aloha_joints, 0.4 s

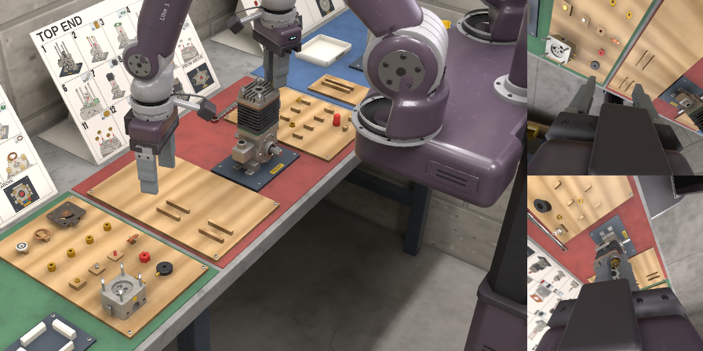R joints -24 27 34 89 0 29 134, 421 -30 1064, 0 0 -100, -94 34 0, 19. L joints 20 35 26 97 0 22 1, 422 318 1034, 0 0 -100, 34 -94 0, 68. Torso joints 897. Base. Camera -291 1036 1771, 46 -66 -59, -82 -58 2
[0.341, 0.612, 0.457, 1.686, 0.000, 0.382, 0.011, 0.72, -0.415, 0.473, 0.601, 1.554, -0.002, 0.511, 2.337, 0.20, 0.897, 0.000, 0.000, 0.000]

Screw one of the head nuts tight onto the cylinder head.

[0.342, 0.612, 0.457, 1.686, 0.000, 0.382, 0.010, 0.72, -0.420, 0.476, 0.598, 1.551, -0.005, 0.516, 1.499, 0.20, 0.897, 0.000, 0.000, 0.000]
